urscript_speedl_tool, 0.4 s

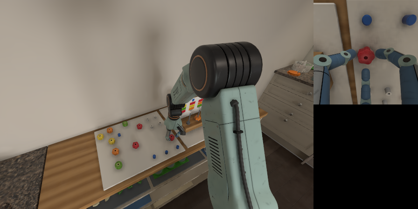R 87 621 475, 0 100 -1, -100 0 6, 43, tips 0 -29 146, 26 14 146, -25 15 146. Base. Head -27 39. Camera 662, 0 63 77, 100 0 0

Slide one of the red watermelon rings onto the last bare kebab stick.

speedl(in_tool([-0.001, 0.000, 0.037, 0.00, 0.00, 0.00]), a=5)
rq_move(178)
set_thumb([0.000, 0.000, 0.000])
set_index([0.000, 0.000, 0.000])
set_middle([0.000, 0.000, 0.000])
set_base([0.000, 0.000, 0.000])
set_head([0.00, 0.00])
